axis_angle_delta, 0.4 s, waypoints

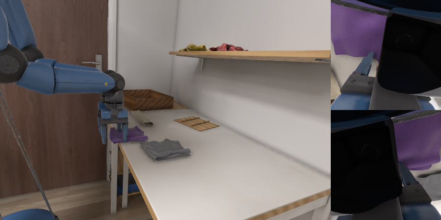R 457 -56 15, 1 0 -100, 100 -1 1, 70. L 460 57 16, 1 0 -100, -100 1 -1, 70. Base. Camera 309 -773 336, 44 86 -25, 90 -43 8

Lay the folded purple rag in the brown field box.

right position: -0.6 0.0 -0.2; rotation: -0.14 0.99 0.09 0.6; gripper: 7.0
left position: -0.7 0.1 -0.3; rotation: 0.17 0.98 -0.06 0.9; gripper: 7.0
base: 0.0 0.0 0.0
